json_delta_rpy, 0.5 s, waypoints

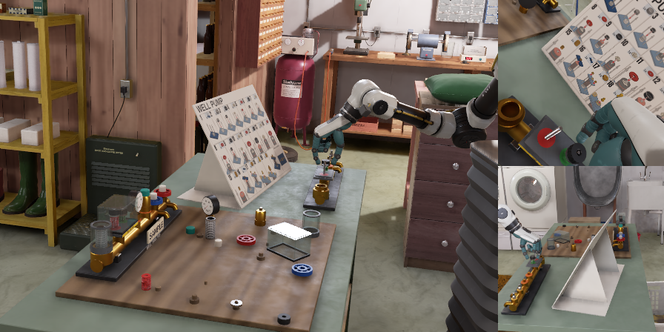R 447 -395 989, -1 -1 -100, 100 -4 -1, 16, tips 15 25 124, 15 69 125, 6 43 73, -10 40 65, -22 40 57. Base. Camera 731 1382 1482, -3 -96 -28, -100 2 4

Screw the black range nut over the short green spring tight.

{"arm": {"position": {"x": 0.2, "y": 0.0, "z": 1.3}, "rotation": {"roll": 0.8, "pitch": -0.3, "yaw": 52.6}, "thumb": {"thumb_x": 0.0, "thumb_y": -0.7, "thumb_z": 0.0}, "index": {"index_x": -0.1, "index_y": -0.1, "index_z": 0.0}, "middle": {"middle_x": 0.0, "middle_y": -0.2, "middle_z": 0.2}, "ring": {"ring_x": 0.0, "ring_y": 0.1, "ring_z": 0.9}, "little": {"little_x": 0.6, "little_y": -1.1, "little_z": 2.6}}, "base": {"forward": 0.2, "left": 0.0, "turn_left": 0.0}}
